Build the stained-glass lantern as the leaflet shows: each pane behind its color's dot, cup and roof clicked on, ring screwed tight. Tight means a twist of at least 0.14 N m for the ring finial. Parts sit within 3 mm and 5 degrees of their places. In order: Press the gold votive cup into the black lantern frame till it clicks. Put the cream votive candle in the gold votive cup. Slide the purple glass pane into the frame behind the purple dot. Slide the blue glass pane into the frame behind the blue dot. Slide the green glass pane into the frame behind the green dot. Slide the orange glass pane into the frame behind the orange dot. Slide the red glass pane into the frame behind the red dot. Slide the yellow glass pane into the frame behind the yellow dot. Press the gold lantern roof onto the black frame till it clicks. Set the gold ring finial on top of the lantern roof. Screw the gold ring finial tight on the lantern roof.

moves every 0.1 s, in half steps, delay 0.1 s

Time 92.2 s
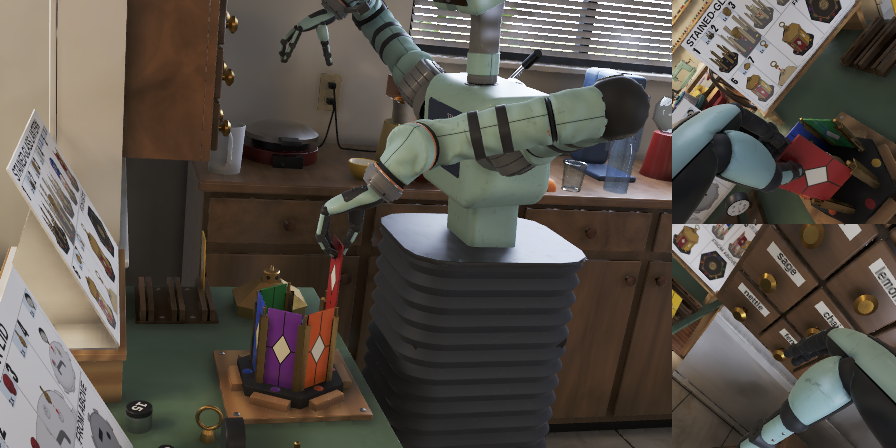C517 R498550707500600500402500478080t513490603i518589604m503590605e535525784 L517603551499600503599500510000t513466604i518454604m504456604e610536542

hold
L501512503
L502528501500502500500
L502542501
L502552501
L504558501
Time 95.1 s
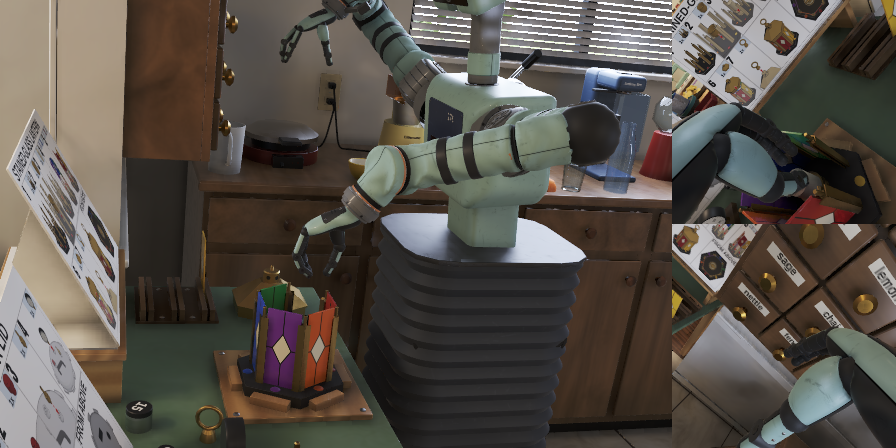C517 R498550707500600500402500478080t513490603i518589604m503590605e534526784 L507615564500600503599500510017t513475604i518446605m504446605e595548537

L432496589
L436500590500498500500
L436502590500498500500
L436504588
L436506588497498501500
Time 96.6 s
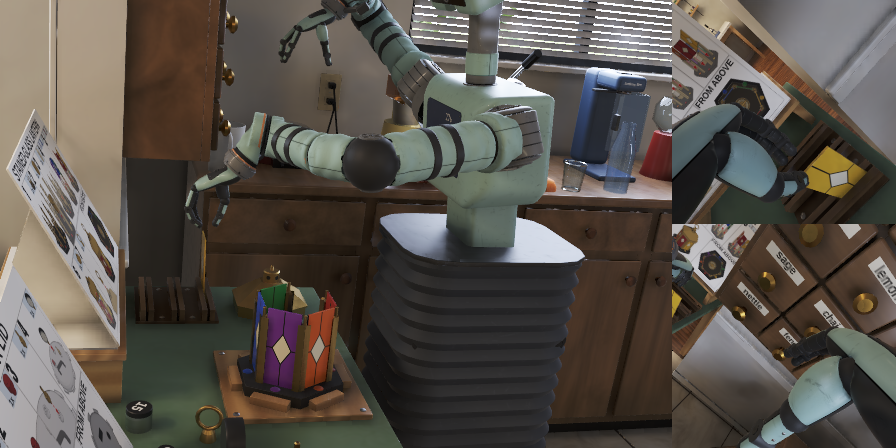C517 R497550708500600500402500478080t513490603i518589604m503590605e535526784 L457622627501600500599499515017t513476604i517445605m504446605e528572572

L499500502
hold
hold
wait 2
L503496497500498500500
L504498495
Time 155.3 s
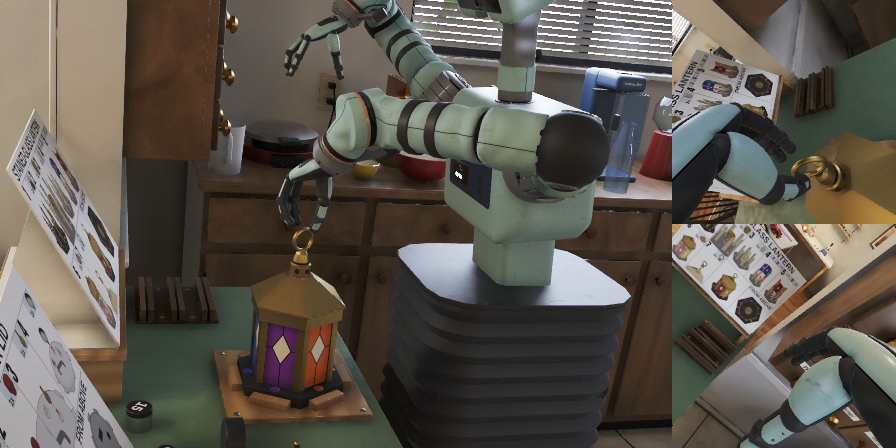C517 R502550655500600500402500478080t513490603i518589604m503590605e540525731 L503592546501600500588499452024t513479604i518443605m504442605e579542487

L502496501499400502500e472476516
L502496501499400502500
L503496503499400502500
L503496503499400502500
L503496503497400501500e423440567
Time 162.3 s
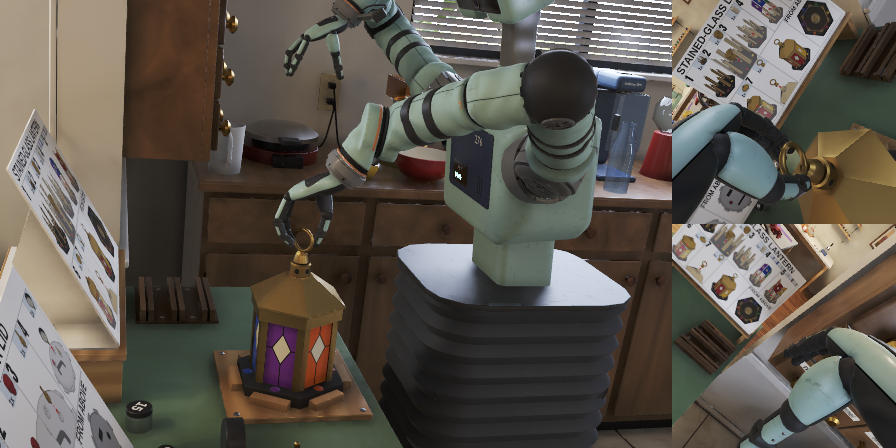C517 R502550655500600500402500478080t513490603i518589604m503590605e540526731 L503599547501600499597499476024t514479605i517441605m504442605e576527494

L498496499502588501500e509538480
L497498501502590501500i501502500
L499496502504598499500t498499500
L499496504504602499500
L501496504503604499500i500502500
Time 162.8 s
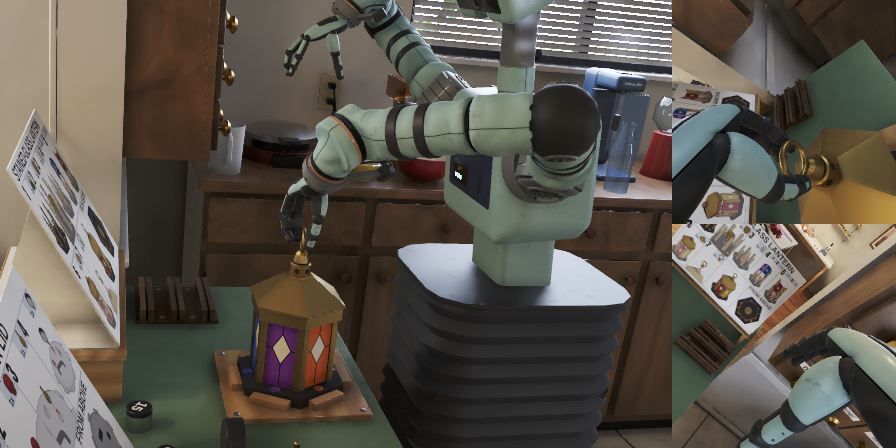C517 R502550655500600500402500478080t513490603i518589604m503590605e540526731 L503599546500600499542499409024t512479605i518442605m504442605e572538491

L503496505503602499500i500502500
L502496507503594499500e430544521
L502494507501582498500t501500500i500503500e433582518
L503486503501544498500i500502500e461570508
L503478499500502500500e494522500
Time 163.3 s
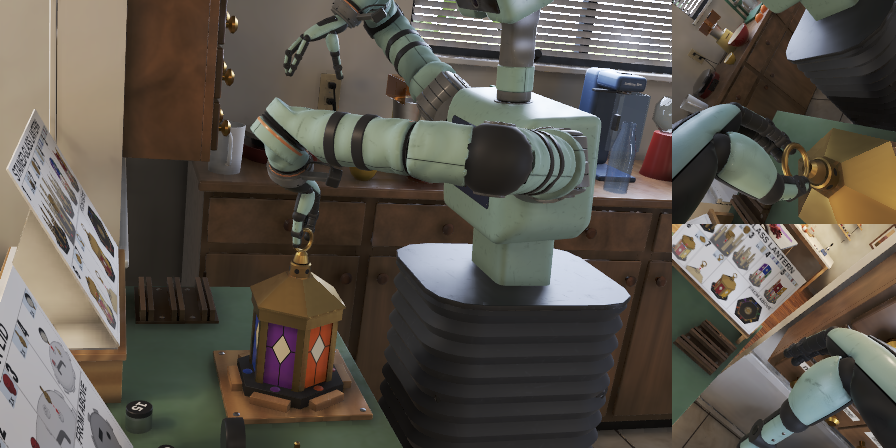C517 R502550655500600500402500478080t513490603i518589604m503590605e540526731 L502597547500600501468501405024t512480605i518443606m504442605e558553494

L504474499500486500500e508496496
Li500501499e503498499
Li500500499
hold
R500498500 L500498500
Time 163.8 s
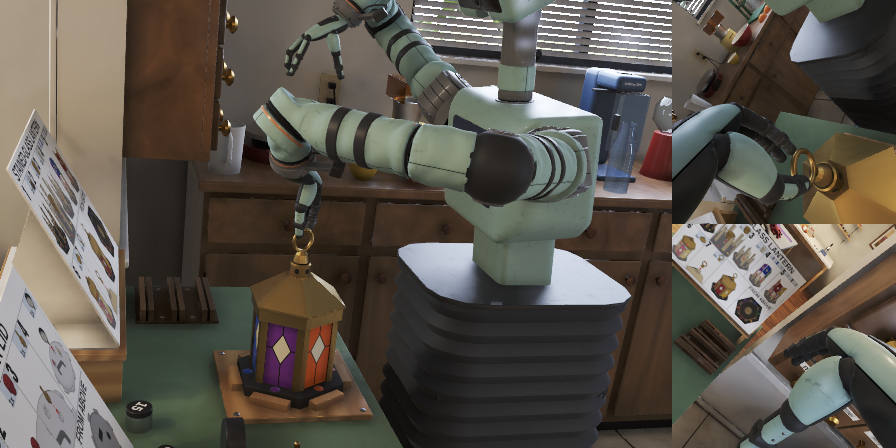C517 R502550655500600500402500478080t513490603i518589604m503590605e540525731 L503594547500600501474501403023t512479605i518443605m504442605e559552494

L500490500500490500500
L502482501498474499500i500499500
L503484499498446499500
L503492499500418500500
L503496499501404503500
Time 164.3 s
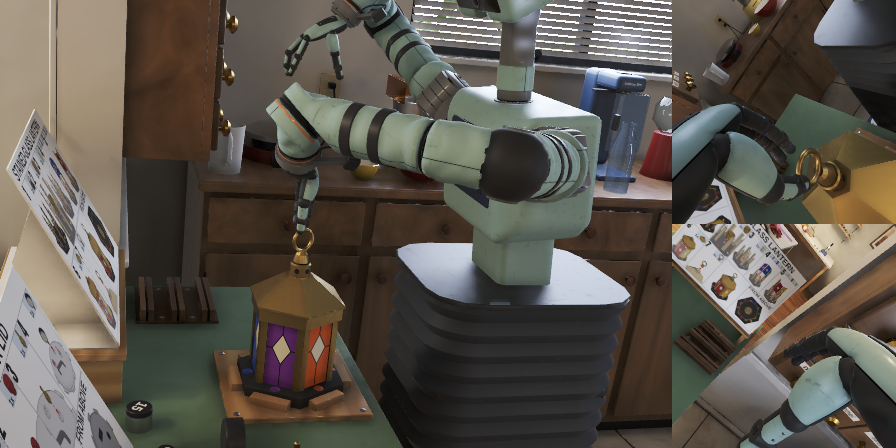C517 R502550655500600500402500478080t513490603i518589604m503590605e540525731 L502592547501600499513499401024t512479605i518442605m504442605e567549490

L503498497501400503500
L504498499502400501500
L504496501500400500500
L504496501499400502500
L504496501501400503500e499468510
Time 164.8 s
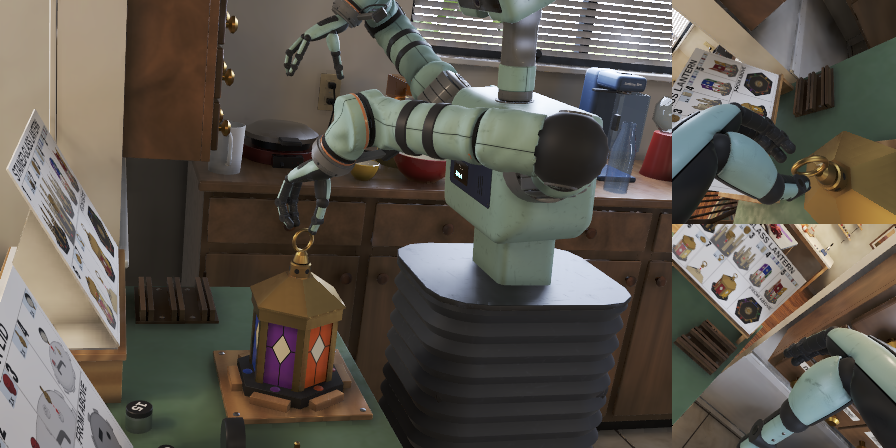C517 R502550655500600500402500478080t513490603i518589604m503590605e540525731 L503593546501600499588499452024t513479605i518442605m504442605e578542488

L504496501501400503500
L504496501499400502500
L502496501497400501500
L501496503497400501500
L503496503498400499500
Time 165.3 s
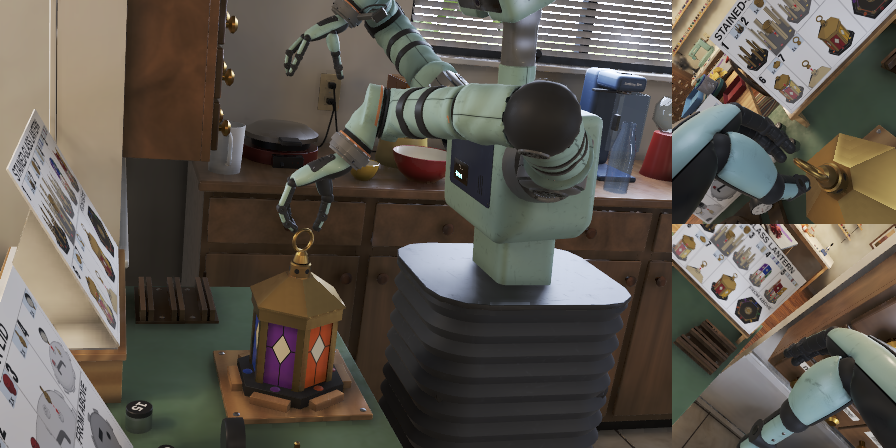C517 R502550655500600500402500478080t513490603i518589604m503590605e540525731 L503593547500600501590499543024t513479605i518442605m504442605e566533495

L503496503498400499500
L503496503496410501500
L503496503496422499500e455432584
L505500504499430497500e475396618
L504508501498442499500e485396632
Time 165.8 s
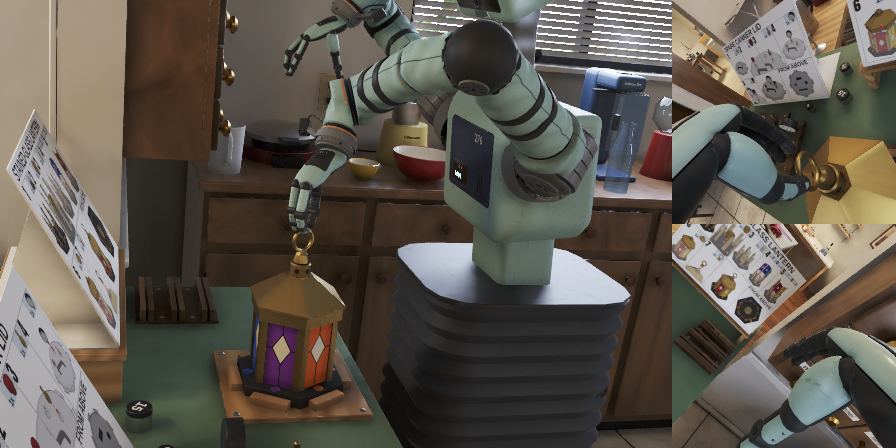C517 R502550655500600500402500478080t513490603i518589604m503590605e540525731 L504593548501600501532498595024t513479605i518442605m504442605e552514518

L503516499497458501500e488434610
L501520496497492501500e491478552
L499522496497528501500
L502514494500566500500
L504504495502592501500
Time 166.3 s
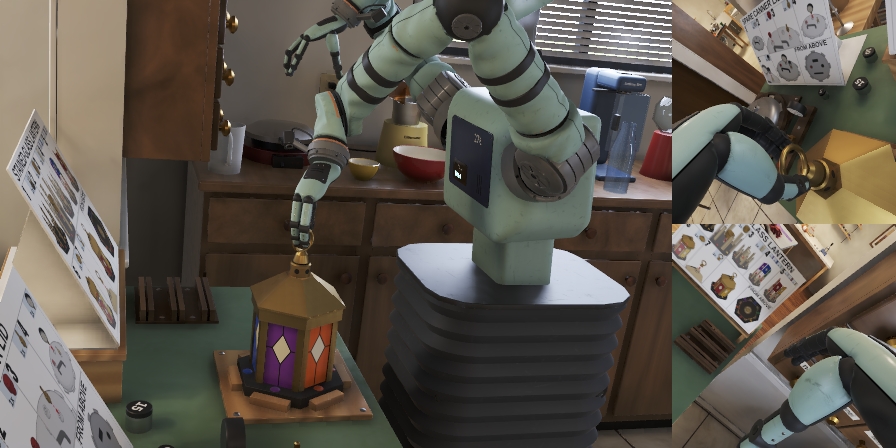C517 R502550655500600500402500478080t513490603i518589604m503590605e539525731 L503599547500600500539500592024t513479605i518441605m504442605e552508526

L503498497502604501500
L503496499500606500500
L501498498500606500500i500502501
L501498498502606501500
L501498498502604501500
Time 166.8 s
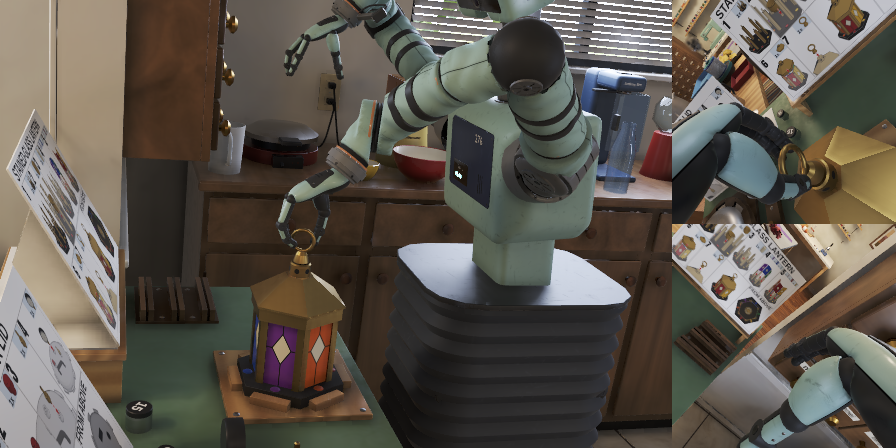C517 R502550655500600500402500478080t513490603i518589604m503590605e540525731 L503599547501600499598499518025t513479605i518441606m504442605e569522500

L501498496502600501500e551532460
L501498498502596501500i500502499
L498496499502590501500t498500500e512540477
L498496499502590501500i500503498
L500496500502596501500t498500499
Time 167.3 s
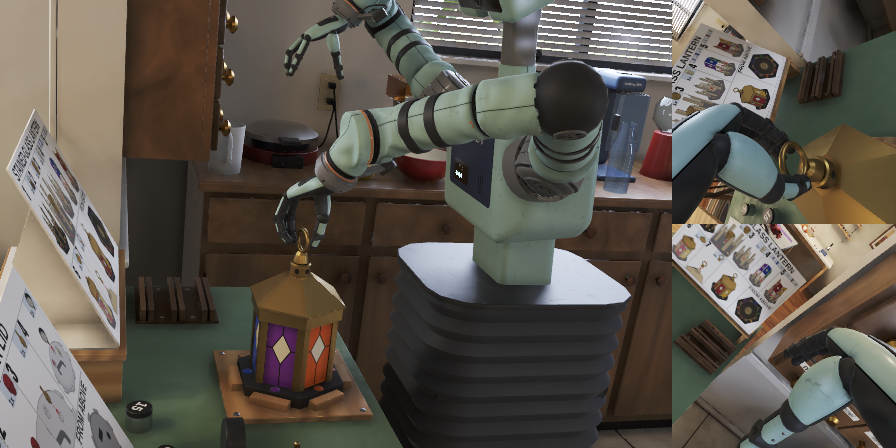C517 R502550655500600500402500478080t513490603i518589604m503590605e540525731 L503599547501600498575498434024t513479605i517443605m504442605e576532492

L499496502504602499500
L499496504504606499500i501501500
L500496506503604499500t499499500i501500501
L502496507503598499500e428550520
L504494508501588498500e433582518
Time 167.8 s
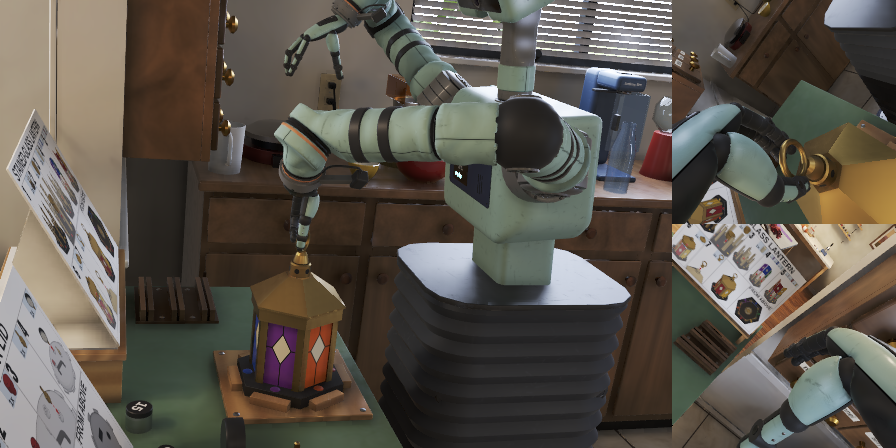C517 R502550655500600500402500478080t513490603i518589604m503590605e540525731 L502599547499600499498499400024t512480604i518444605m504442605e566540493

L503486503501550498500i500499500e459568509
L504474499501506498500t500498500e491522501
L506468502500478500500i500499500
L504470501500464500500t501499500
L503482499500438500500t501500500
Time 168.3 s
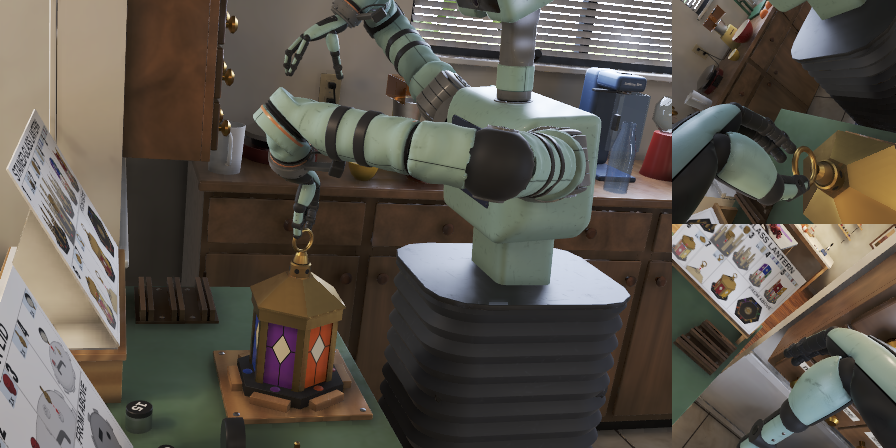C517 R503550655500600500402500478080t513490603i518589604m503590605e540525731 L503593547500600500483500401023t512478604i518443605m504442605e561550493

L501492498500410500500
L501496496502398501500
L503496497502396501500
L504496499502396501500
L506496502502396501500
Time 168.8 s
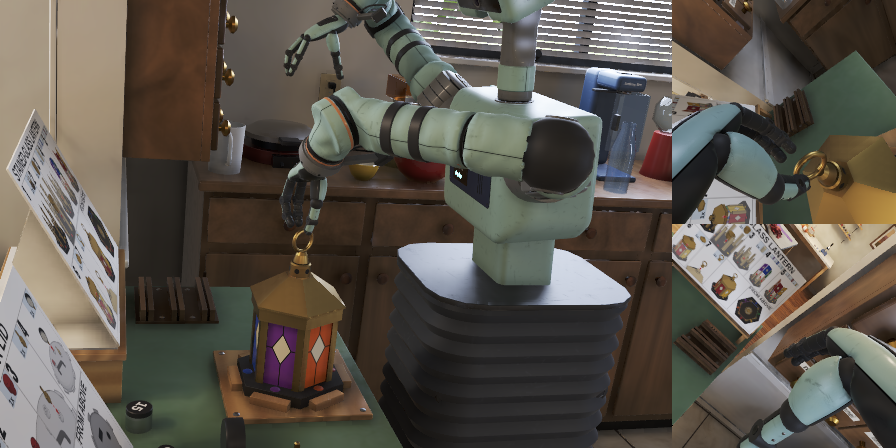C517 R502550655500600500402500478080t513490603i518589604m503590605e540525731 L503593546501600499569499427023t513479604i518443605m504442605e577543488

L506496502499396502500
L504498501499396502500e487470513
L502498501499394502500
L502496501499394502500
L502496501499394502500
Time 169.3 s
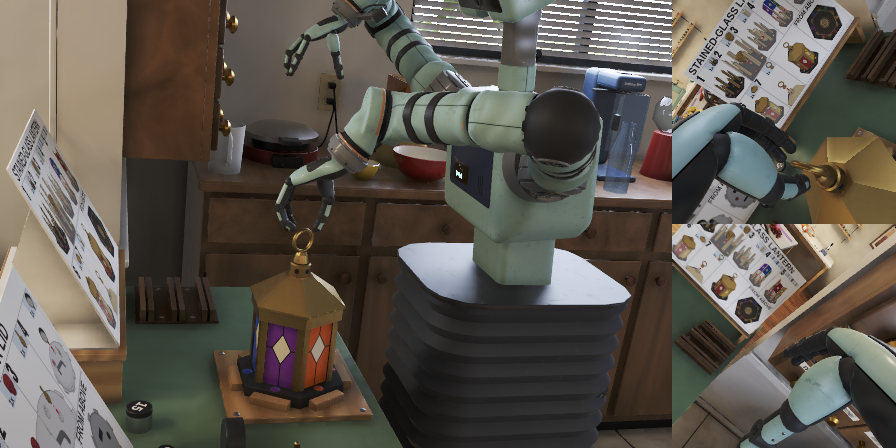C517 R502550655500600500402500478080t513490603i518589604m503590605e540525731 L503593547501600501598499517023t513479604i518443605m504442605e572535492

L503496503497396501500
L503496503496396499500
L503496503496396499500e428434588
L503496503496408499500e447426596
L505498504496420499500e470394627
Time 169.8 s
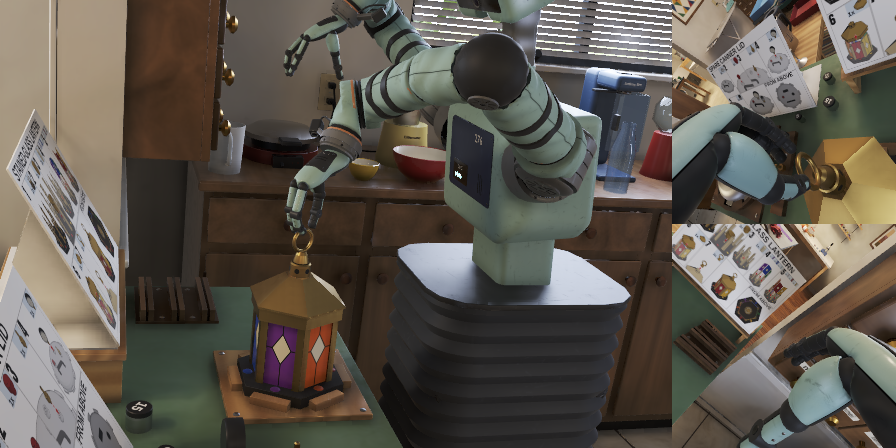C517 R502550655500600500402500478080t513490603i518589604m503590605e540525731 L504593547500600501544499590023t513479604i518443605m504442605e553520511

L504496501496430499500e487386647
L501488496497456501500e498432601
Le500478538
hold
hold
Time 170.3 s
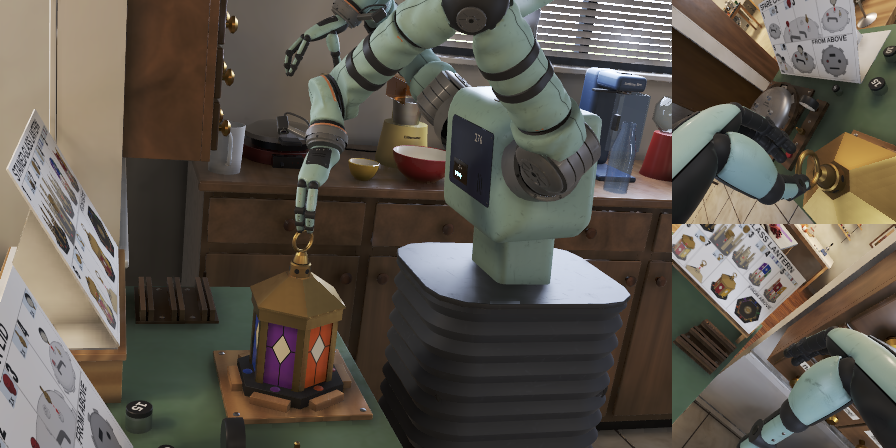C517 R502550655500600500402500478080t513490603i518589604m503590605e540525731 L504592548500600500512500599023t513479604i518443605m504442605e552505531

hold
hold
L504510501
L506522502497502501500e487506513
L504526499499516502500e491508503
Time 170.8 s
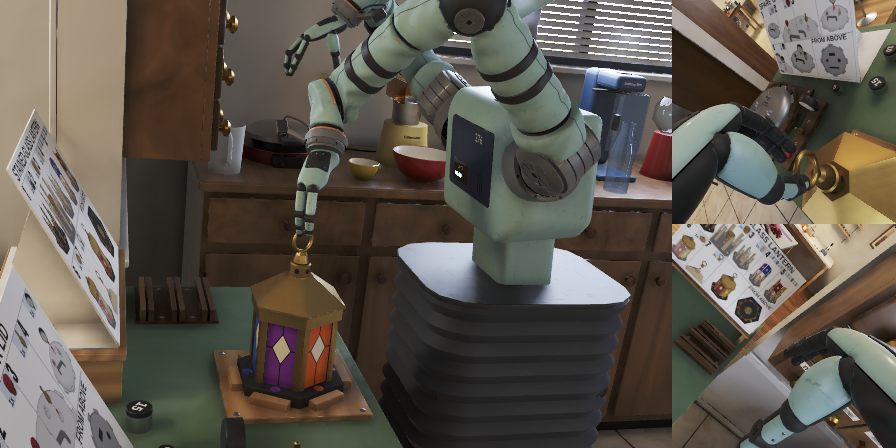C517 R502550655500600500402500478080t513490603i518589604m503590605e540525731 L504594547500600500512500599023t513479604i518443605m504442605e552505532

L503524499500536500500e499514477
L501512496500566500500
L502502494502592501500
L503498497502604501500
L503498499500606500500i500501500
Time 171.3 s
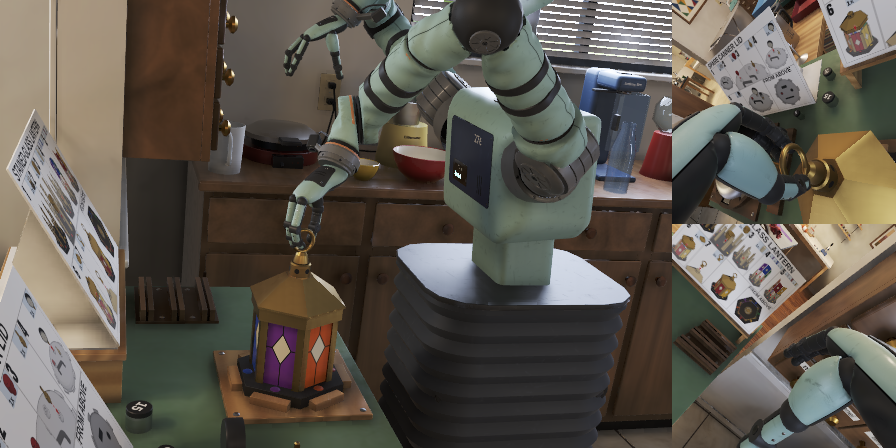C517 R502550655500600500402500478080t513490603i518589604m503590605e540525731 L504599547500600500572500570024t513479604i518442606m504442605e558512515

L501498498500606500500
L501498498502606501500
L501498498502602501500e567546438
L501498498502598501500i499501499
L502498501503594499500t499501500i499502499e530532472
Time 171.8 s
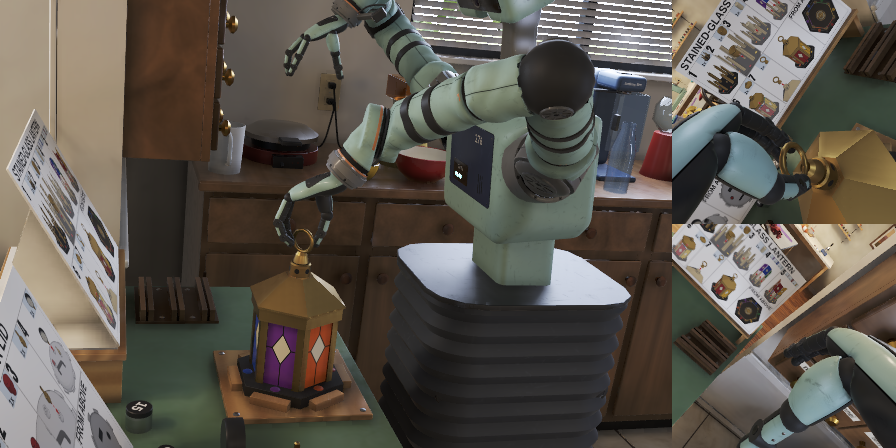C517 R502550655500600500402500478080t513490603i518589604m503590605e540525731 L503599547500600499598499479024t513479604i518441606m504442605e575525495

L500498500502590501500e513548473
L496498499502592501500t499500500e496560475
L498498499503598499500i501503500
L501496504504604499500
L500494506504608499500
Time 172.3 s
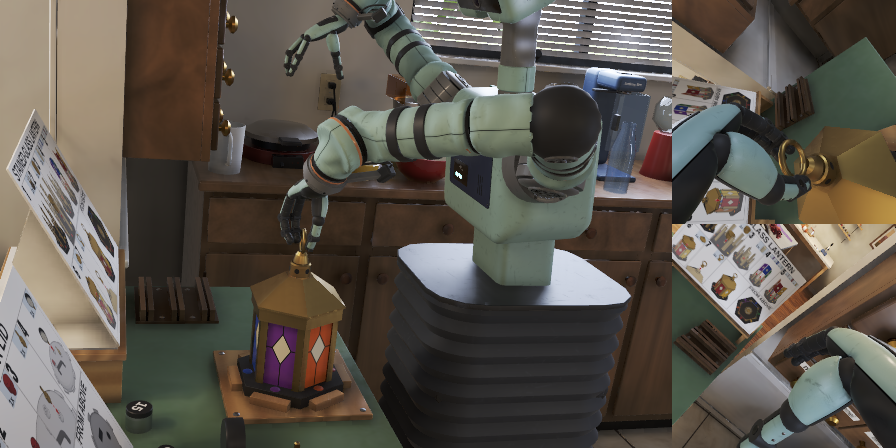C517 R502550655500600500402500478080t513490603i518589604m503590605e540525731 L503599546500600499544499410024t513479604i517443605m504442605e573538490

L500496506503604499500
L502496507503596499500e429540523
L504494508501584498500e434572520
L503486503t500499500i501500500e461564510
L503476499500502500500t500499500e494522500
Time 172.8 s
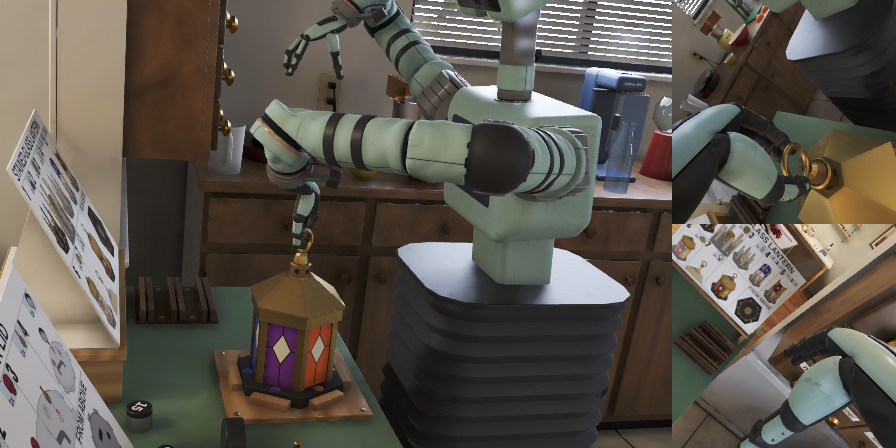C517 R502550655500600500402500478080t513490603i518589604m503590605e540525731 L503598548500600501469501405024t513480605i518444605m504442605e559549494

L504470499500478500500e513496492
L504470499500464500500e523486489
L503480499500436500500i500499500
L501490498500408500500i499499500
L503498497500396500500
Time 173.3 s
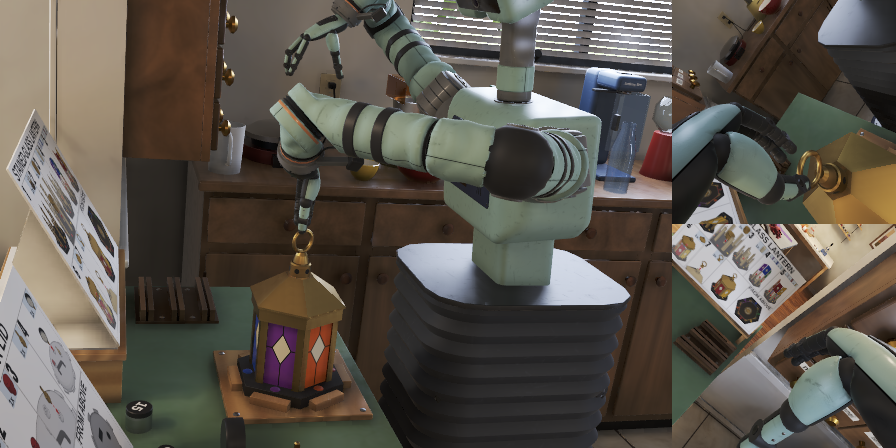C517 R502550655500600500402500478080t513490603i518589604m503590605e540525731 L503592547500600500517500401024t513479605i518443605m504442605e568548490

L505498497500394500500
L504498499502394501500
L504498501501394503500
L504498501499394502500
L504496501499392502500
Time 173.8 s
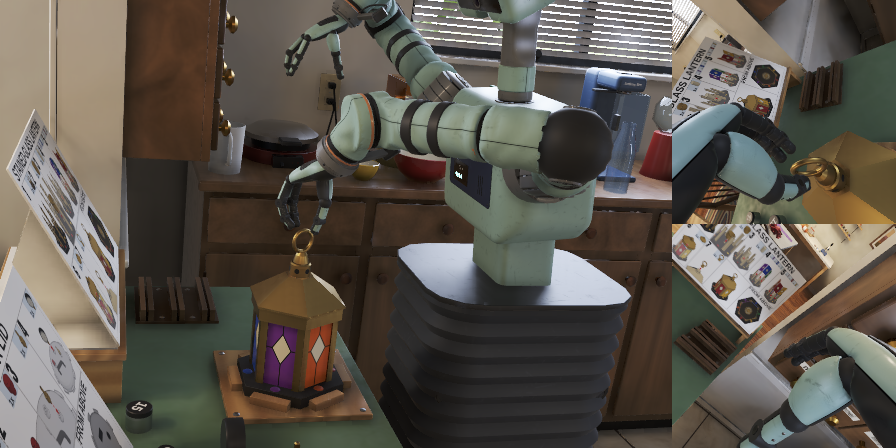C517 R502550655500600500402500478080t513490603i518589604m503590605e540525731 L503593546501600500592499462024t513479605i518442605m504442605e579540488

L503496503499392502500e454472523
L502496501499392502500
L502496501499392502500
L503498503497394501500e416442569
L503498503496394501500
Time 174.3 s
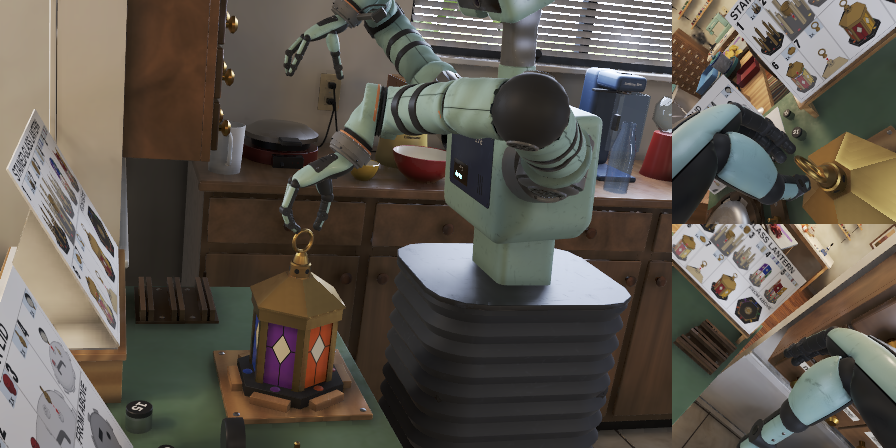C517 R502550655500600500402500478080t513490603i518589604m503590605e540525731 L504593547500600502581499558024t513479605i518442605m504442605e562530498

L503496503496394499500
L504498506497406497500e451404621
L503498503496418499500e478376655
L503492499496428501500e493394658
L501488496497456503500e499444599
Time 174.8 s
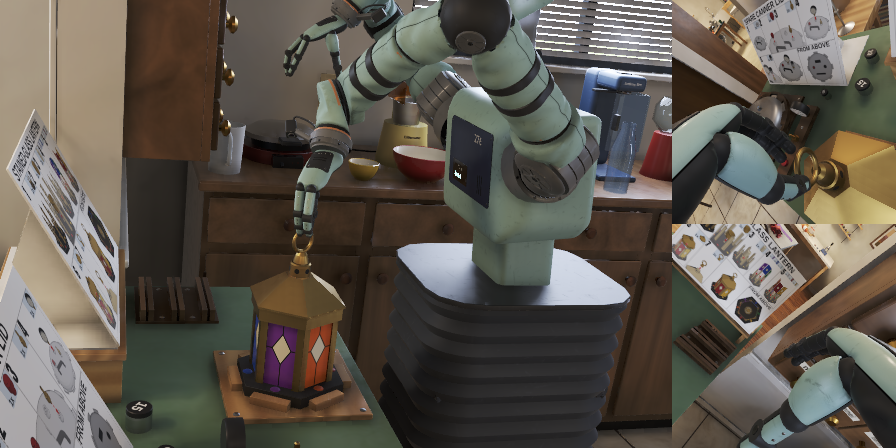C517 R502550655500600500402500478080t513490603i518589604m503590605e540525731 L504593548501600500512500599024t513479605i518442605m504442605e552505532

L501492496497484501500
hold
L502500494500500500500
L501500496t500497500i500503500m500502500
L501510498t500495499m500501500
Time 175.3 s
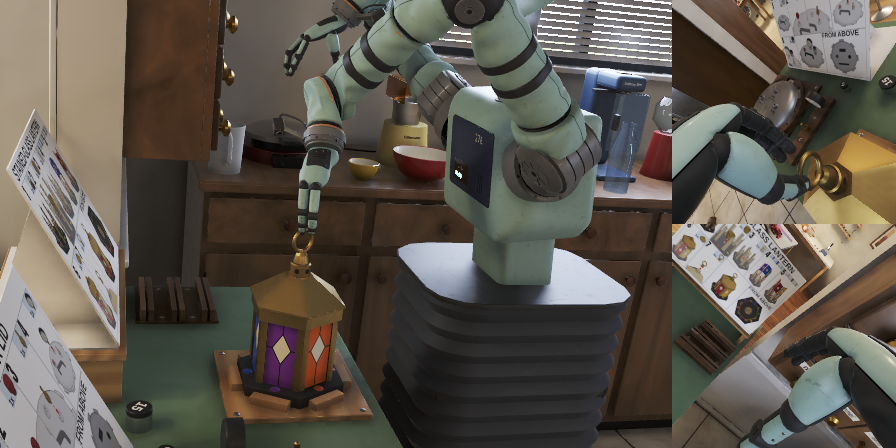C517 R502550655500600500402500478080t513490603i518589604m503590605e540525731 L504593547500600500504500600023t513479605i518443605m504442605e552503536

L501522496502504501500t501484496i500509498m500504499
L501524496502518501500t500499500i500501500m500501500
L503524497500534500500t501491497i500506498m500503499
L504514495500562500500t500491497i500506498m500503499
L502504494502588501500t500495499i500504499m500502500
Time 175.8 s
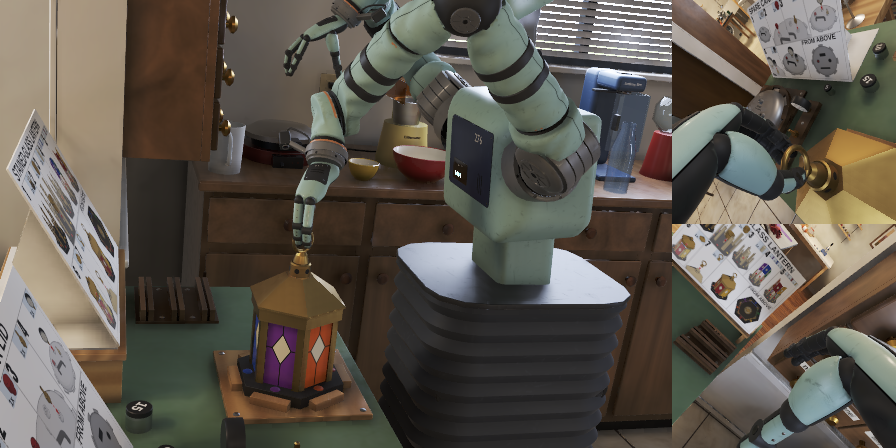C517 R502550655500600500402500478080t513490603i518589604m503590605e540525731 L503599547500600500532500595008t514469602i517450604m504446604e552506530

L503498497502598501500t499497499i500502500m500501500
L503496497502600501500
L501498496502600501500t499499500m500501500
L499498496501602503500t499501501i500499500e571554408
L501496496501602503500t498503502i500498501m500500501
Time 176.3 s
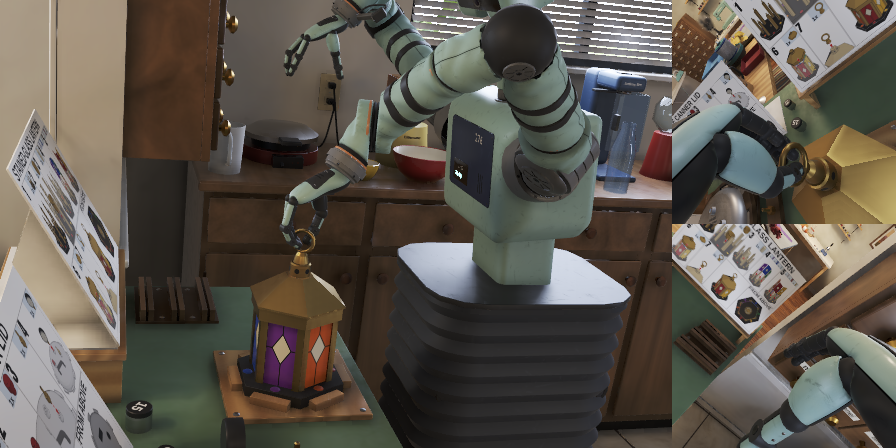C517 R502550655500600500402500478080t513490603i518589604m503590605e540525731 L503599547501600500595499530005t515468603i517452604m504448604e567518503

L501496496502600501500t498503501
L501498496502596501500
L499498497502590501500t498504500i500498500m500499500e527538469
L497496497502588501500t498505501i500498500e508560469
L499496497502590501500
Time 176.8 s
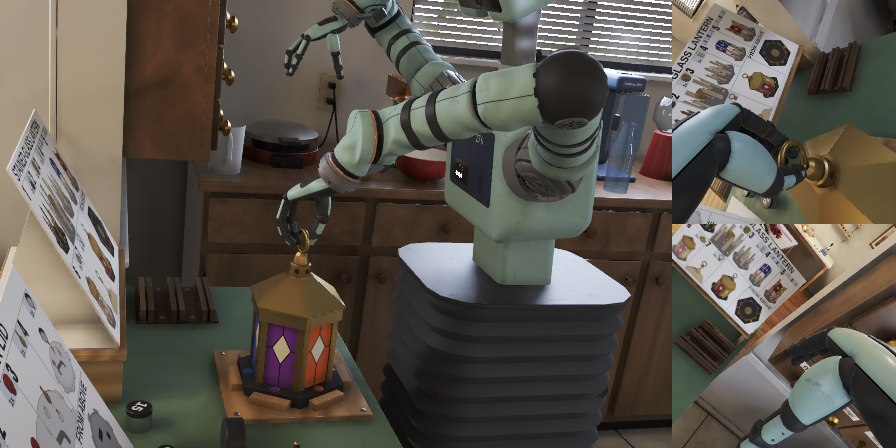C517 R502550655500600500402500478080t513490603i518589604m503590605e540525731 L503599546502600499588498452009t515470603i517449605m504447605e577526494

L499496497502594501500
L500496500502598501500i501499500
L501496503504592499500
L501498503504580499500
L504498501502566501500
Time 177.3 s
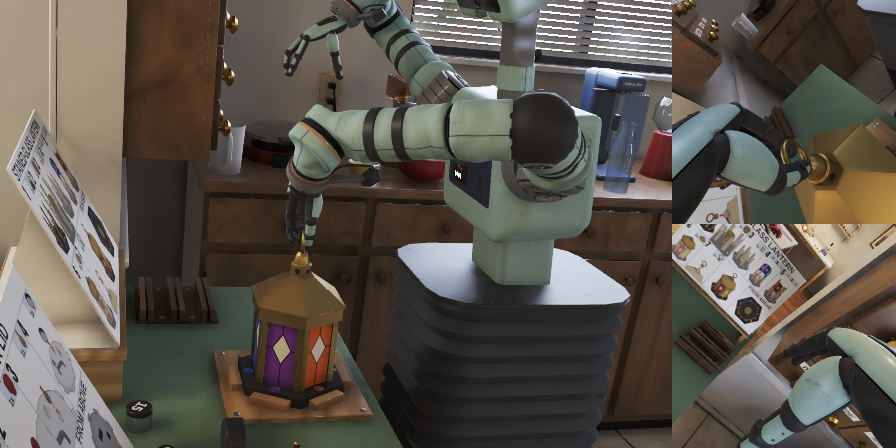C517 R502550655500600500402500478080t513490603i518589604m503590605e540525731 L502599546501600499522499402010t523470603i516447605m504446605e570539491

L508498503500556500500t488502501i502502500m500501500
L508498503500540500500i502502501e467524510
L508500501500520500500e481514506
Le491506503
Lt482503502
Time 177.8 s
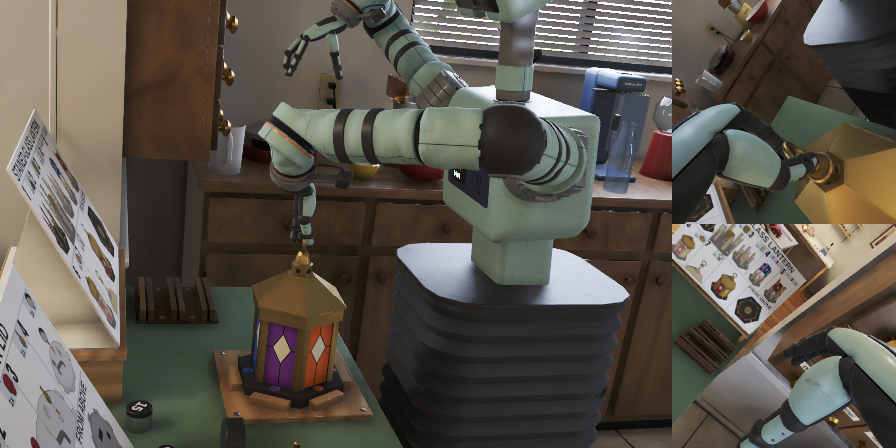C517 R502550655500600500402500478080t513490603i518589604m503590605e540525731 L502599547500600500489500401009t531470602i514449605m504447605e562543494

hold
hold
L507500498498490499500t484505502i502499500m500498500
L508500496498476499500t483514503i502490501m500490501
L509500497500470500500t487523502i503480501m500482501
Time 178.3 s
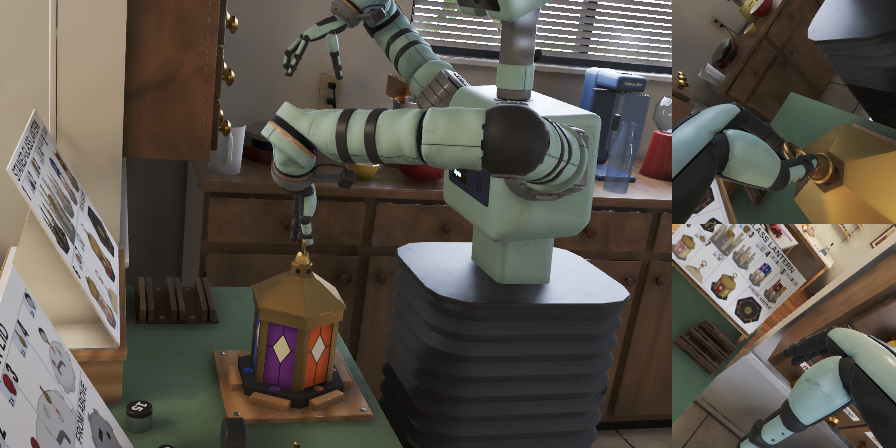C517 R502550655500600500402500478080t513490603i518589604m503590605e540525731 L502599547501600499500499400011t528471603i514448605m504445605e564543493

L509500499500468500500t487527501i503477500m500480500
L508500501500470500500t489527500i504474500
L505496504502472501500t492512499i504481498
L501490504502480501500t496503500i502494500
L499486502500488500500i500501500m500499500
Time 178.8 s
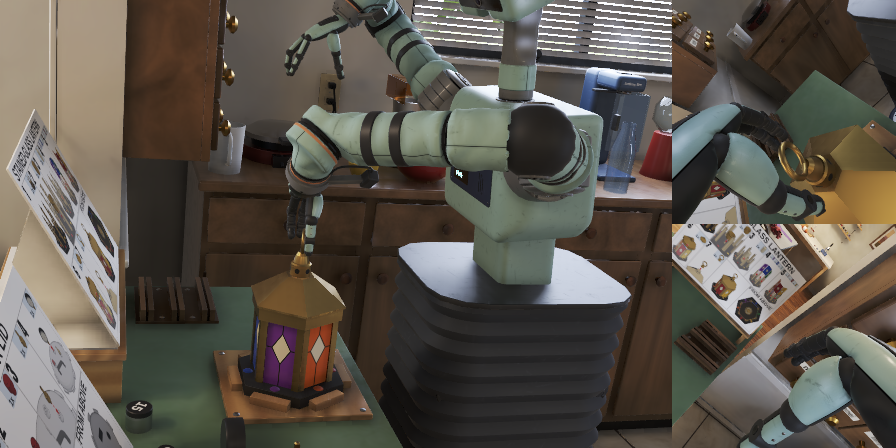C517 R503549655500600500402500478080t513490603i518589604m503590605e540525731 L503599547501600500525500403063t513499604i518420605m504425605e569542491

L500470500t500498500i499504501
L503452497500496500500i499503500
L510448484500490500500
L514450471500482500500i500501500
L517462457500474500500
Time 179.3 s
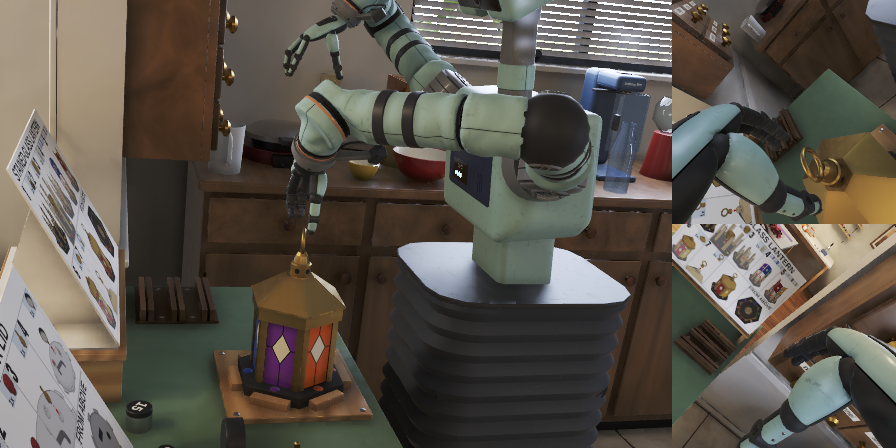C517 R502550655500600500402500478080t513490603i518589604m503590605e540525731 L504588543500600500535500406060t512497605i518424605m504425605e575538490

L517476449500468500500
L518482447500468500500
L518480447500468500500
L517480449500468500500
L516482451498468499500
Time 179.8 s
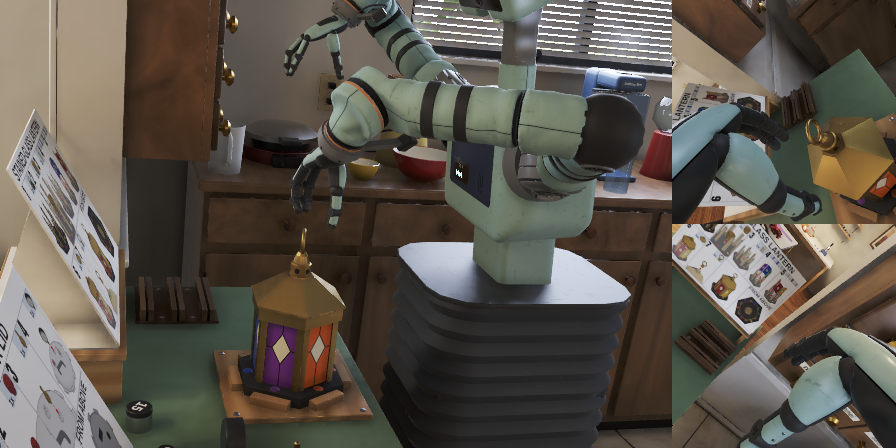C517 R502550655500600500402500478080t513490603i518589604m503590605e540525731 L508582529500600500562500421060t512497605i518424605m504425605e590537487

L515484461498474499500
L511488472500482500500
L507492485
L503496497500498500500
hold
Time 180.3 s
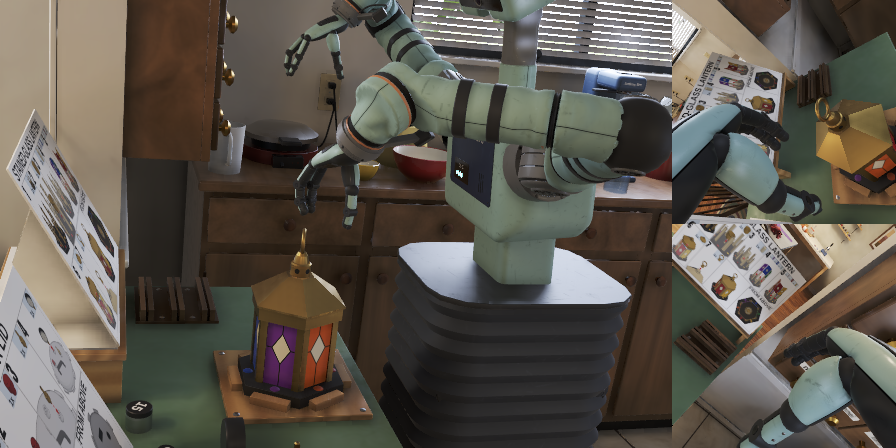C517 R502550655500600500402500478080t513490603i518589604m503590605e540525731 L510580522500600500572500431060t512497605i518424605m504425605e596537487

hold
hold
hold
hold
hold
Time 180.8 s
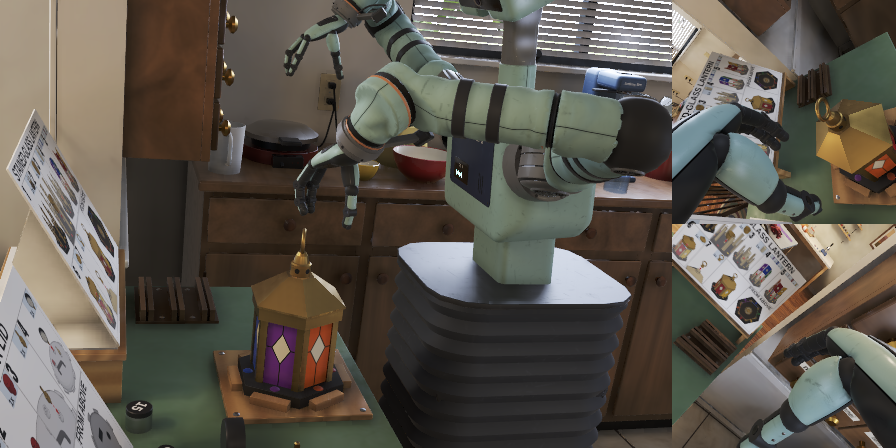C517 R502550655500600500402500478080t513490603i518589604m503590605e540525731 L510580522500600500572500431060t512497605i518424605m504425605e596537487

hold
hold
hold
hold
hold
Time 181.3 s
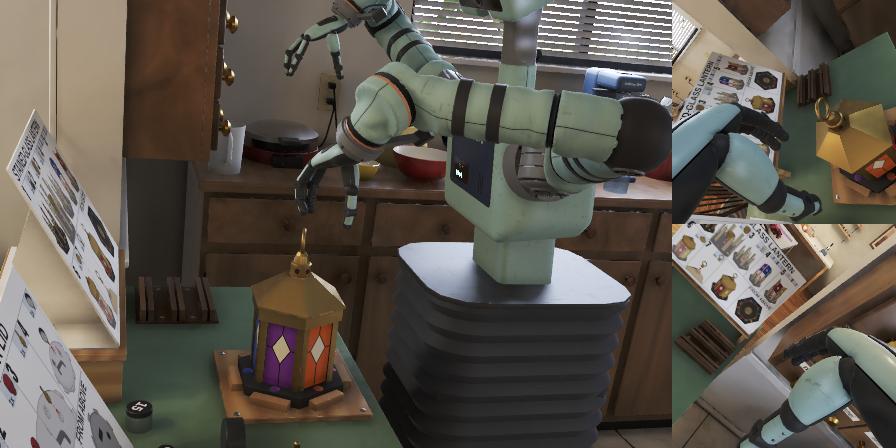C517 R502550655500600500402500478080t513490603i518589604m503590605e540525731 L510580522500600500572500431060t512497605i518424605m504425605e596537487

done
